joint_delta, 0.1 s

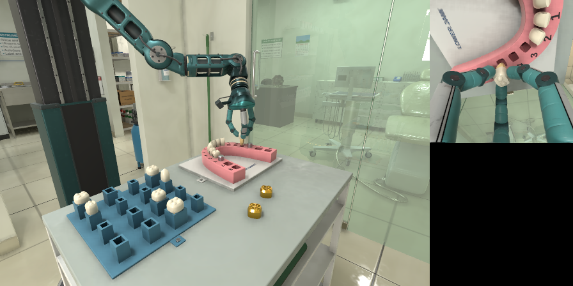R joints -46 36 53 -40 -90 -84, 475 315 92, 4 5 -100, -66 75 1, 20, tips 0 -19 153, 15 9 152, -17 10 153. Torso joints 825. Base. Camera 875 -359 321, -58 75 -32, 79 61 -2

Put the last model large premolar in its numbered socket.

R500503486500506511485t500510496i490494495m512490494 B500500500
